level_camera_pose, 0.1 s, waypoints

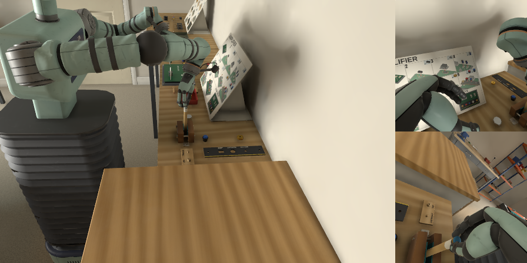R -26 522 883, 0 100 0, -52 0 -86, 4, tips 11 31 104, 20 49 105, 5 48 105. L -88 430 1149, 5 77 -64, -100 0 -8, 44, tips 12 -11 105, 20 -68 106, 5 -68 106. Base. Camera 673, 2 59 81, 100 -3 0
R493631471500600500448500414004t500500500i500500500m500500500 L478608537505577436400500492044t500500500i500500500m500500500 B500500500

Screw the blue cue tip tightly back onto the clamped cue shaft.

R493631471500600500416500446000t503515494i499493497m500496498 Li500501500m500501500 B501500501
